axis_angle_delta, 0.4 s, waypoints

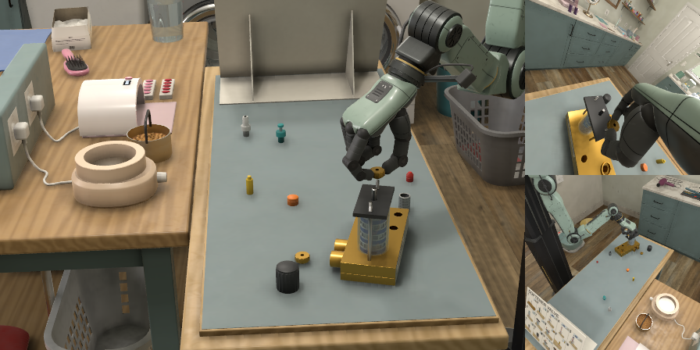R 502 259 162, 0 0 -100, 98 18 0, 9, tips 23 36 128, 24 74 131, 8 54 76, -14 51 67. Base. Camera 1059 1447 808, -26 -86 -44, -95 31 -3

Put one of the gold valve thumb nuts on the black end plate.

position: 0.1 0.0 -0.1; rotation: -0.54 -0.84 0.03 1.8; gripper: 0.0; thumb: 0.0 0.3 -0.2; index: 0.1 -0.7 -0.3; middle: 0.0 -0.1 0.1; ring: 0.0 -0.1 0.0
base: 0.0 0.0 0.0
